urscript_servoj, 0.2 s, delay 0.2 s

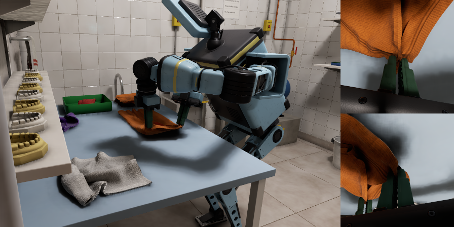R joints 119 -11 -83 97 56 -91 67, 433 194 821, 42 25 -87, -60 80 -6, 4. L joints 127 36 -85 92 -83 94 -124, 557 172 820, -8 -8 -99, 0 100 -8, 6. Torso joints 257. Base. Camera 906 1009 1129, -45 -85 -28, -89 46 3
servoj([2.0826, -0.1994, -1.4523, 1.6868, 0.9776, -1.5906, 1.1662]) # right
rq_move(247) # right
servoj([2.2093, 0.6286, -1.4811, 1.5975, -1.4524, 1.6469, -2.1681]) # left
rq_move(241) # left
set_torso([0.257])
set_base([0.000, 0.000, 0.0000])

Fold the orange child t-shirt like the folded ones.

servoj([2.0865, -0.1635, -1.4096, 1.7388, 1.0052, -1.6266, 1.2050]) # right
rq_move(255) # right
servoj([2.2440, 0.5790, -1.4845, 1.5741, -1.4463, 1.6959, -2.1365]) # left
rq_move(238) # left
